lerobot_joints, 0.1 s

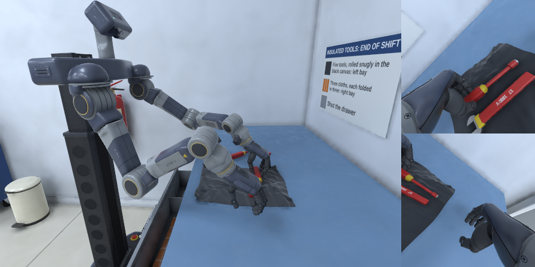R joints 19 33 3 88 15 -87 -17, 563 -323 892, 0 7 -100, 100 0 0, 36, tips 15 21 124, 21 72 125, 4 72 125, -13 72 122, -27 75 109. L joints -4 59 -56 53 21 -65 42, 645 -43 850, 0 1 -100, -99 13 0, 19, tips 15 -25 125, 21 -61 125, 3 -58 125, -13 -56 122, -27 -56 109. Torso joints 567. Base. Camera 504 -864 1282, -11 95 -30, 99 11 -4
{"right_j1.pos": 19.1, "right_j2.pos": 33.1, "right_j3.pos": 2.9, "right_j4.pos": 88.5, "right_j5.pos": 14.5, "right_j6.pos": -87.4, "right_j7.pos": -16.6, "right_grip.pos": 38, "right_thumb_x.pos": 14.9, "right_thumb_y.pos": 21.0, "right_thumb_z.pos": 123.9, "right_index_x.pos": 21.2, "right_index_y.pos": 72.1, "right_index_z.pos": 125.0, "right_middle_x.pos": 4.3, "right_middle_y.pos": 72.3, "right_middle_z.pos": 124.9, "right_ring_x.pos": -13.0, "right_ring_y.pos": 72.2, "right_ring_z.pos": 121.8, "right_little_x.pos": -27.4, "right_little_y.pos": 74.6, "right_little_z.pos": 109.1, "left_j1.pos": -4.1, "left_j2.pos": 59.3, "left_j3.pos": -56.3, "left_j4.pos": 52.5, "left_j5.pos": 21.4, "left_j6.pos": -65.5, "left_j7.pos": 42.4, "left_grip.pos": 20, "left_thumb_x.pos": 15.0, "left_thumb_y.pos": -25.5, "left_thumb_z.pos": 124.7, "left_index_x.pos": 20.8, "left_index_y.pos": -60.6, "left_index_z.pos": 125.2, "left_middle_x.pos": 3.5, "left_middle_y.pos": -58.2, "left_middle_z.pos": 125.2, "left_ring_x.pos": -12.9, "left_ring_y.pos": -56.2, "left_ring_z.pos": 121.6, "left_little_x.pos": -27.2, "left_little_y.pos": -56.0, "left_little_z.pos": 109.3, "t1.pos": 566.9, "forward.pos": 0.0, "left.pos": 0.0, "turn_left.pos": 0.0}

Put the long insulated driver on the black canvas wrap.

{"right_j1.pos": 19.1, "right_j2.pos": 33.0, "right_j3.pos": 2.9, "right_j4.pos": 88.5, "right_j5.pos": 14.5, "right_j6.pos": -87.3, "right_j7.pos": -16.6, "right_grip.pos": 38, "right_thumb_x.pos": 15.1, "right_thumb_y.pos": 21.6, "right_thumb_z.pos": 123.9, "right_index_x.pos": 21.2, "right_index_y.pos": 72.3, "right_index_z.pos": 125.1, "right_middle_x.pos": 4.3, "right_middle_y.pos": 72.4, "right_middle_z.pos": 124.9, "right_ring_x.pos": -12.9, "right_ring_y.pos": 71.8, "right_ring_z.pos": 121.8, "right_little_x.pos": -27.4, "right_little_y.pos": 74.4, "right_little_z.pos": 109.1, "left_j1.pos": -4.0, "left_j2.pos": 59.4, "left_j3.pos": -56.2, "left_j4.pos": 52.5, "left_j5.pos": 21.4, "left_j6.pos": -65.5, "left_j7.pos": 42.4, "left_grip.pos": 5, "left_thumb_x.pos": 14.9, "left_thumb_y.pos": -30.5, "left_thumb_z.pos": 123.7, "left_index_x.pos": 20.8, "left_index_y.pos": -58.6, "left_index_z.pos": 124.2, "left_middle_x.pos": 3.5, "left_middle_y.pos": -56.2, "left_middle_z.pos": 124.3, "left_ring_x.pos": -12.8, "left_ring_y.pos": -55.2, "left_ring_z.pos": 121.6, "left_little_x.pos": -27.2, "left_little_y.pos": -55.9, "left_little_z.pos": 109.3, "t1.pos": 567.0, "forward.pos": 0.0, "left.pos": 0.1, "turn_left.pos": 0.0}
